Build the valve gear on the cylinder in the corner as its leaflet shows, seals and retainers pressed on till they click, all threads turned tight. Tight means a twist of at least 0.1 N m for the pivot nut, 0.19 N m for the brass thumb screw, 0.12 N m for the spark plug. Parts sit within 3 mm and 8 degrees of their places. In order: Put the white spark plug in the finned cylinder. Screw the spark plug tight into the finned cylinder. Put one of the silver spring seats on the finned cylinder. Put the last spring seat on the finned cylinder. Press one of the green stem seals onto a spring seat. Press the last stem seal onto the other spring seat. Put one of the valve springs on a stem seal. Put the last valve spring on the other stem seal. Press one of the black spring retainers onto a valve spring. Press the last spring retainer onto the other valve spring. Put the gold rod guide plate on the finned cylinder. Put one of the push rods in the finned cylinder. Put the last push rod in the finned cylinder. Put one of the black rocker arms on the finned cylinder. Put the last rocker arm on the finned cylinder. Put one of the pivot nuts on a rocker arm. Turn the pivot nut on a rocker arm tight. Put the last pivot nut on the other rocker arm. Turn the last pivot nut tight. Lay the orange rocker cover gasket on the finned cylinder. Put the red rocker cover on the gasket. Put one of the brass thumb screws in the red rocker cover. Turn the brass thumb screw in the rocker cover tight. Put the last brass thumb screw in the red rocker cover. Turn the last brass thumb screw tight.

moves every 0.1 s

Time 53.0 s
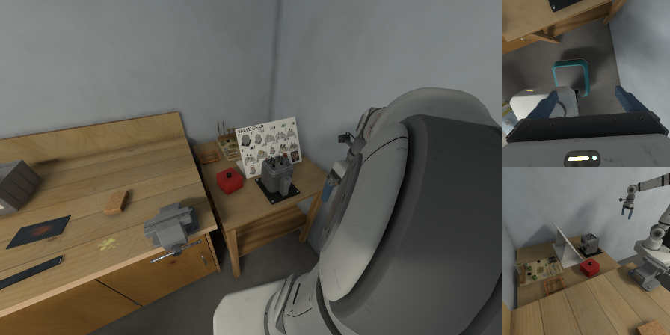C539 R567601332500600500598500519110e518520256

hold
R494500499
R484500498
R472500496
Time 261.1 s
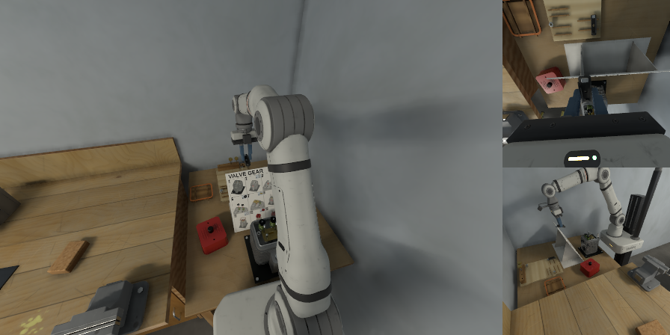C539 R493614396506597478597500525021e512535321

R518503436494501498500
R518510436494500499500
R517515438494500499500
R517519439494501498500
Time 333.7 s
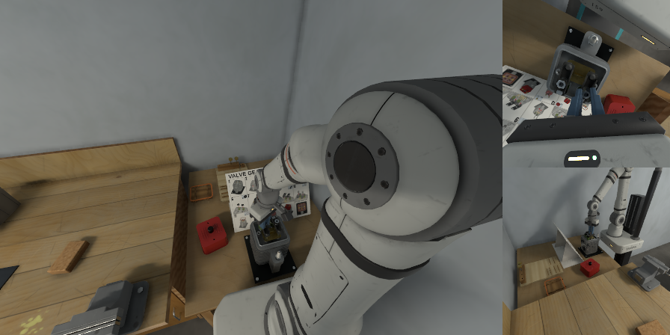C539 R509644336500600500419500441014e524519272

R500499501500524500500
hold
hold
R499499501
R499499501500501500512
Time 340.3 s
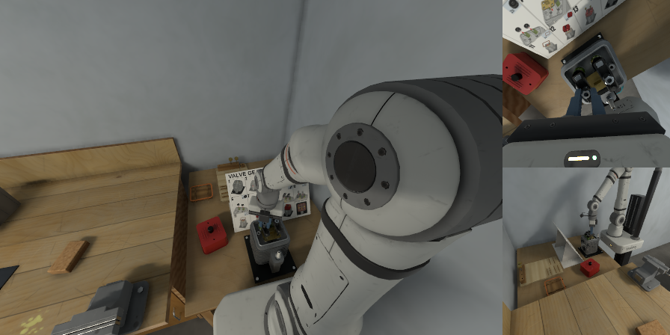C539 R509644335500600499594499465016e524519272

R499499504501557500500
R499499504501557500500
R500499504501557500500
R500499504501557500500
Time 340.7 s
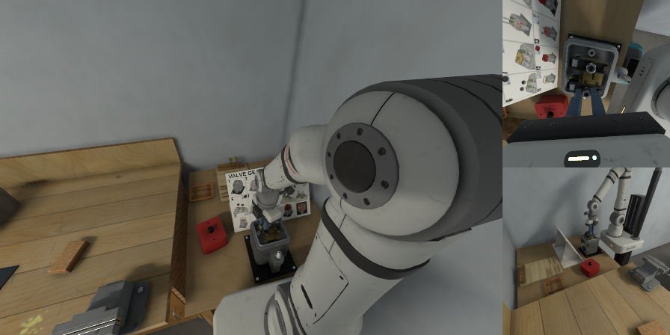C539 R509644335500600499548499412016e524519272

R500499504501557499500
R500499503500557499500
R501499503500557500500
R500499502501558500500
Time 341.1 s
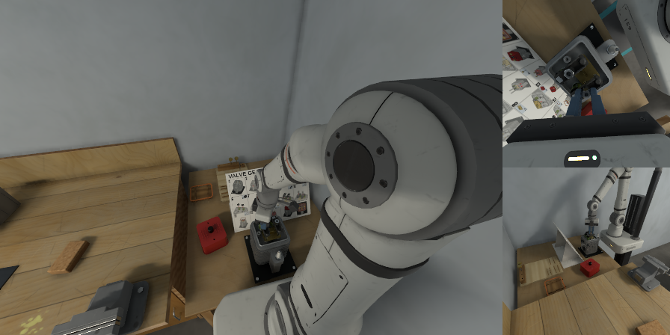C539 R509644336500600499458499409016e524519272

R500499502501557500500
R500499502500557500500
R500499501500545500500
R500499501500523500500
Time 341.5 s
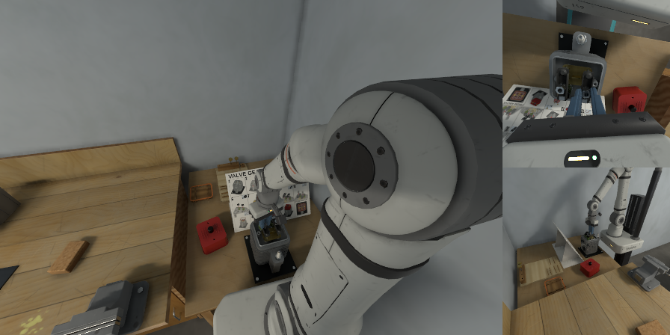C539 R509644336500600500409500458016e524519272

hold
hold
R499499501500500500510
hold
hold
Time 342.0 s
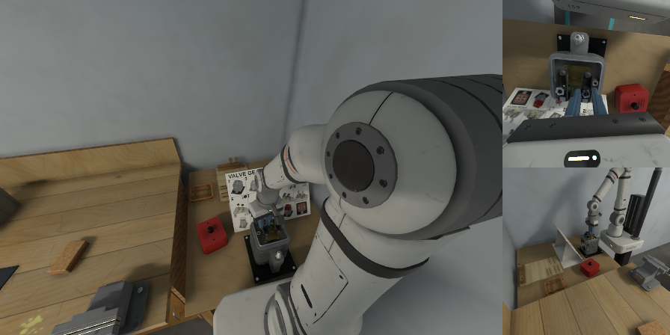C539 R509644336500600500409500459024e524519272

R500499500
R501500500500496500500
R500500500500477500500
R500500500500456500500
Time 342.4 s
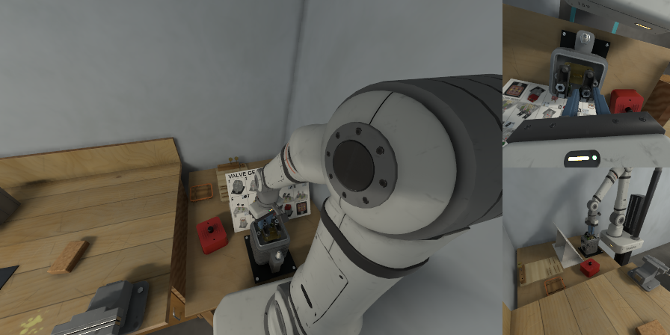C539 R509644336500600500420500440026e524519272

R500500499500446500500
R500500499500444500500
R500500500500443500500
R500500500500443500500
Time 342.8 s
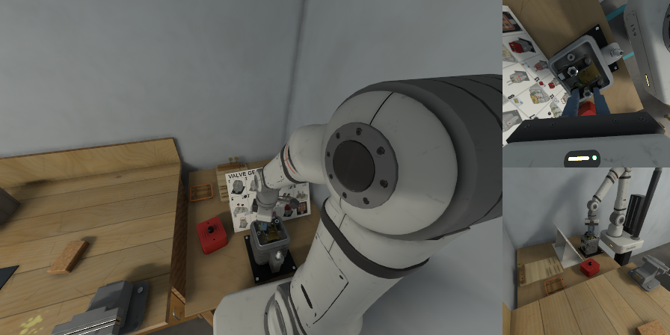C539 R509644336500600500489500401026e524519272

R500499500500444500500
R500499500500444500500
R500500500500444501500
R500500500500444501500
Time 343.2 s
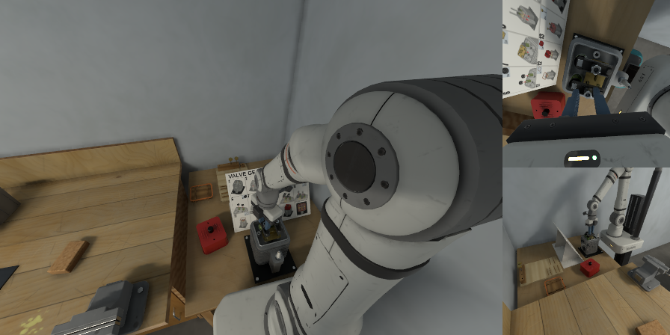C539 R509644336500600500565500424026e524519272

R500500500500444500500
R500500500501443500500
R500500500501443500500
R501500500500444500500
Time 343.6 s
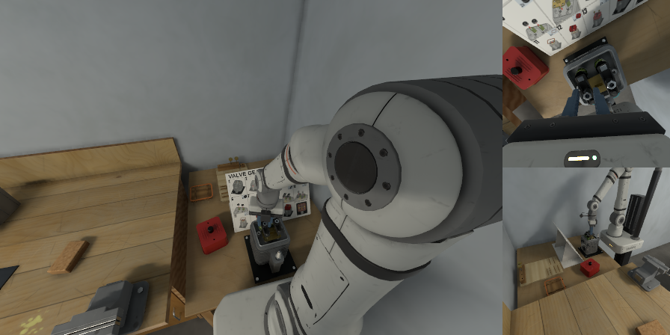C539 R509644336500600500600500497026e524519272

R500500500500444499500
R500500500500444500500
R500500500500444500500
R500499500500444500500
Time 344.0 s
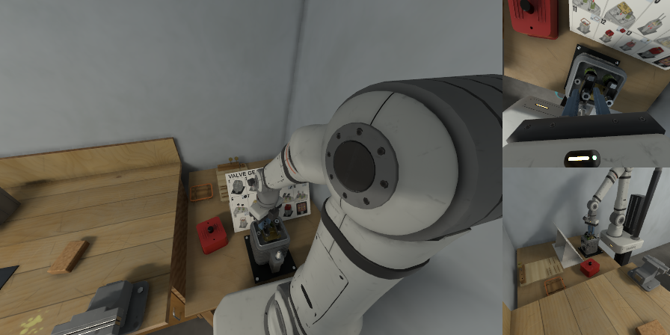C539 R509644336500600500571500570026e524519272

R500500500500443500500
R500500500501443500500
R500500500501444500500
R500499500500444500500
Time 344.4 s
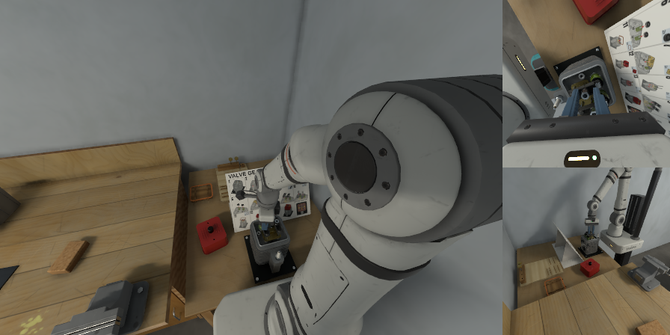C539 R509644336500600500507500600026e524519272

R500500500500444500500
R500500500500444500500
R500500500500443500500
R500500500501443500500
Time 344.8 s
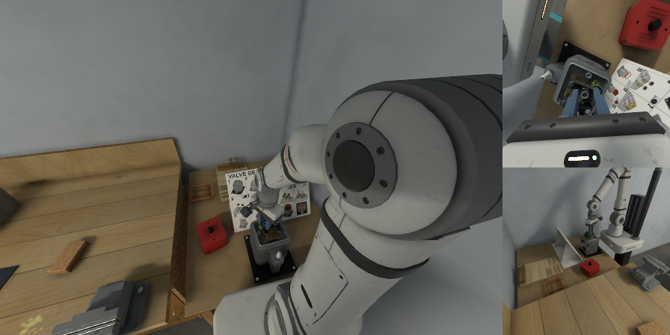C539 R509644336500600500424500565026e524519272

R500500500501444500500
R500499500500448500500
R500499500500466500500
hold
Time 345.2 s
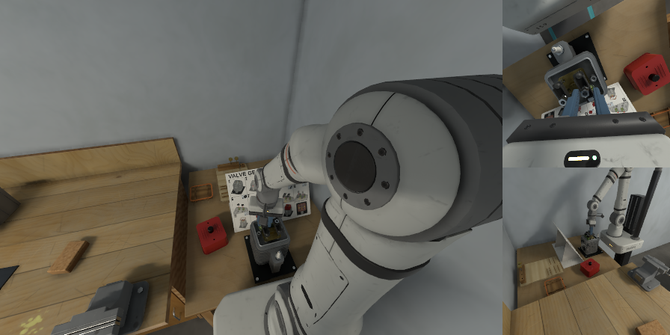C539 R509644336500600500401500510026e524519272

hold
R500500500500500500474
hold
hold
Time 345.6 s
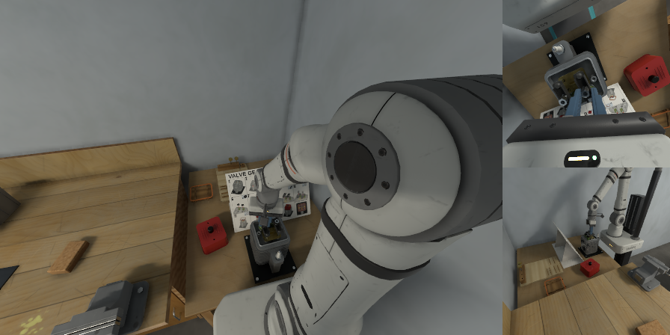C539 R509644336500600500400500510018e524519272

hold
hold
hold
R498500500500504500500
R498500500500523500500
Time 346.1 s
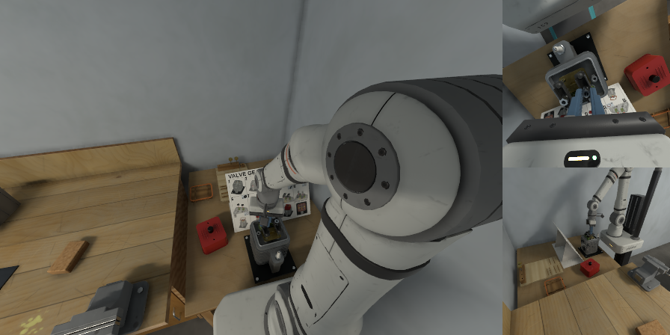C539 R509644336500600500401500510014e524519272

R498500500500544500500
R498500500500555500500
R498500500500557500500
R497500500500557501500
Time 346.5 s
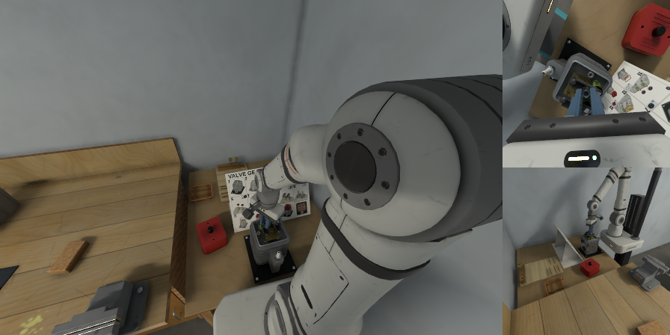C539 R509644336501600500425501566014e524519272

R497500501500557501500
R497500501500558501500
R496500502500558501500
R496500502500557501500
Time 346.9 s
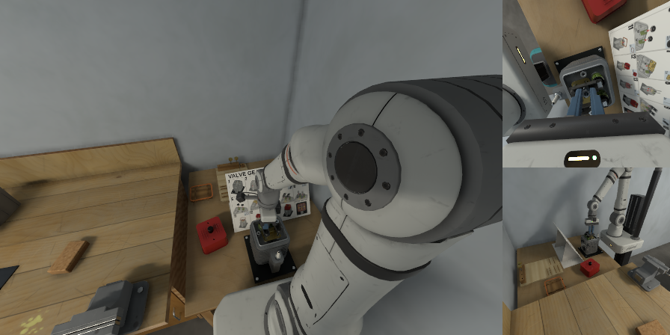C539 R509644336500600500508500600014e524519272

R496500503500557500500
R496500503500557500500
R496500504501557501500
R497500504501558501500
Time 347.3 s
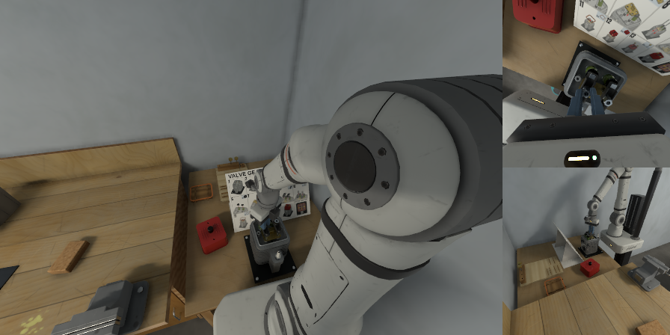C539 R509644335501600499578500563014e524519272

R497500504501558501500
R497500505501557500500
R498500505501557500500
R498499505501557500500
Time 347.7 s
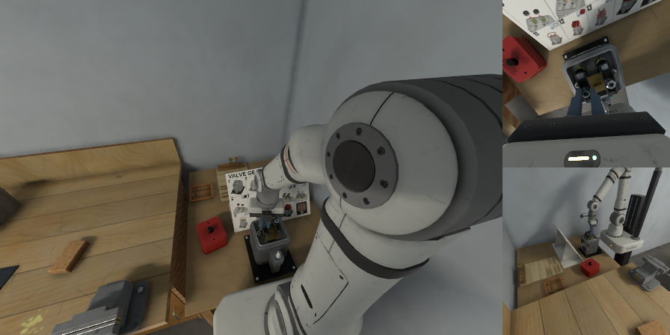C539 R509644335500600499599499485014e524519273

R499499505502557500500
R499499505502557500500
R500499505501557500500
R500499504501557500500
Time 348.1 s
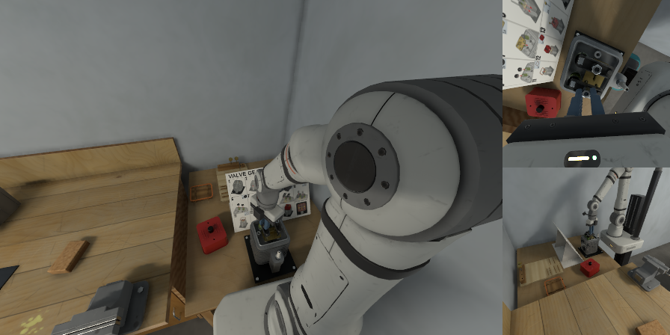C539 R509644335500600499556499417014e524519272

R501499504501557499500
R501499504501557499500
R501499503501557499500
R501499503500558500500
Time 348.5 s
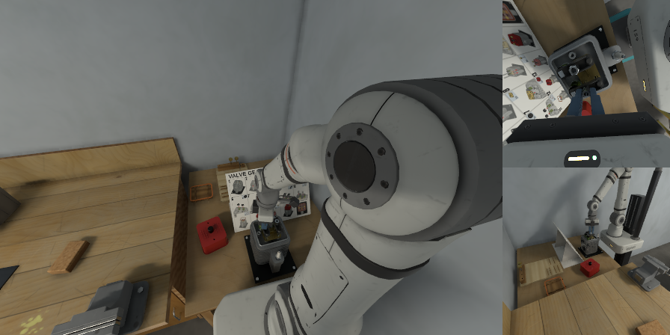C539 R509644336500600499478499402014e524519272

R501499502500558500500
R501499502500557499500
R501499501500553499500
R500499501500534499500
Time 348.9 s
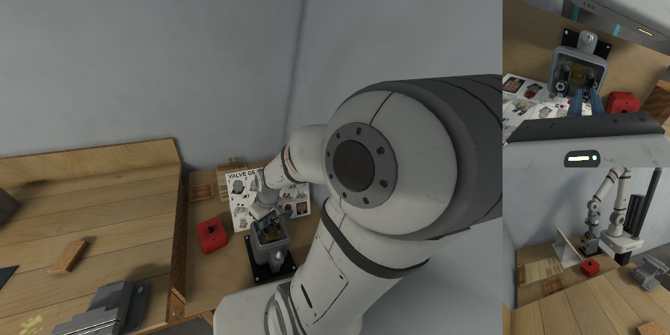C539 R509644336500600500414500449014e524519272

R500499501500513500500
hold
hold
R500499500500500500512
hold
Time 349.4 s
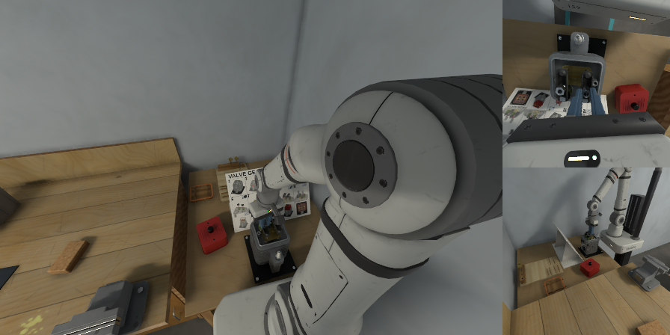C539 R509644336500600500409500459014e524519272

hold
hold
R500500500500496500500
R500500500500477500500
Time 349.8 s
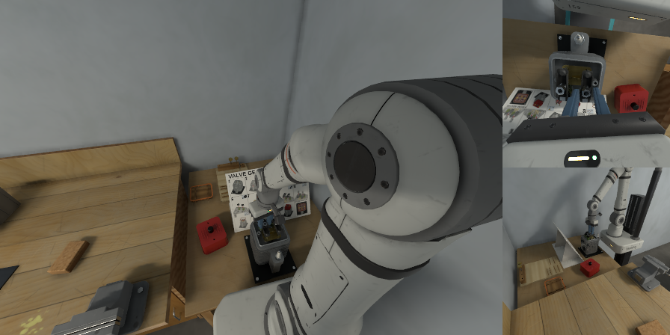C539 R509644336500600500409500458026e524519272

R500500500500457500500
R500500500500447500500
R500500500500445500500
R500500500500445500500
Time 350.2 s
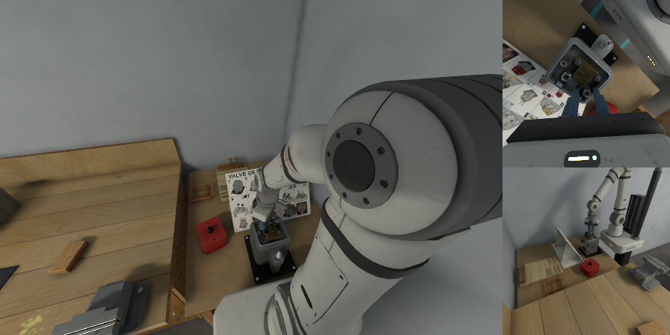C539 R509644336500600500458500409026e524519272

R500500500500445500500
R500500500500445500500
R500500500500445500500
R500500500500445501500
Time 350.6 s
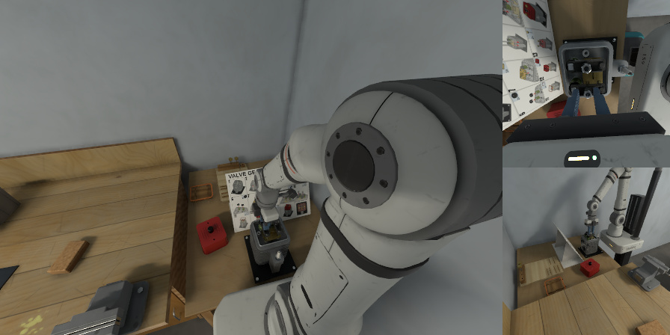C539 R509644336501600500536500407026e524519272

R500500500500445501500
R500499500500445500500
R500499500501445500500
R500500500501445500500
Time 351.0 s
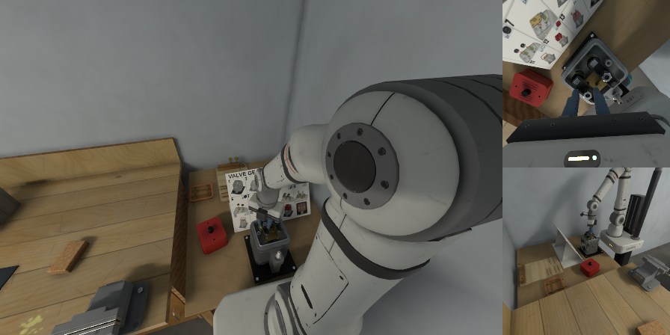C539 R509643336500600500592500461026e524519272

R500500500500445500500
R500500500500444499500
R500500500500444500500
R500500499500445500500
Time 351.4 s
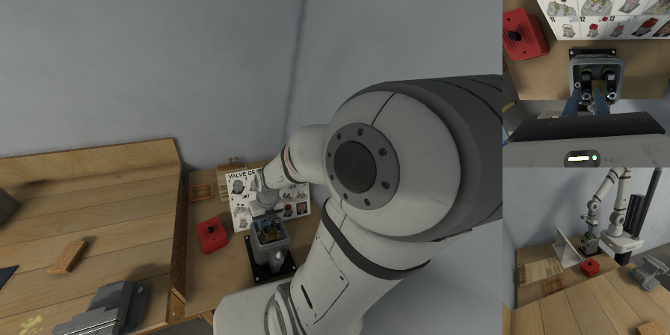C539 R509644336500600500591500540026e524519272

R500500500500445500500
R500500500500445500500
R500500500500445500500
R500500500501445500500
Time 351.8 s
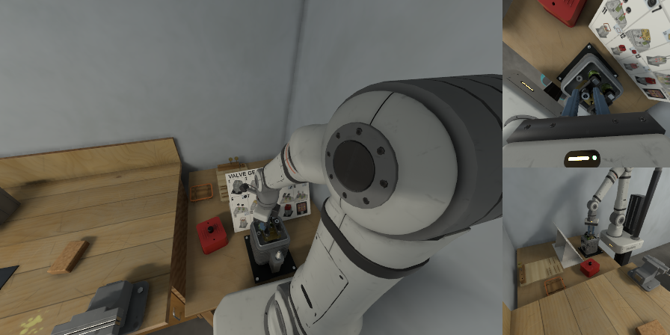C539 R509644336500600500544500590026e524519272

R500500500501445500500
R500499500500445500500
R500499500500445500500
R500500500500445500500
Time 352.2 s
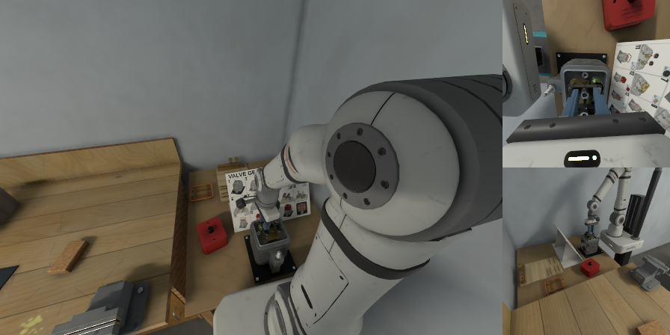C539 R509643336500600500456500590026e524519272

R500500500500448500500
R500500500500467500500
hold
R500500500501498500500
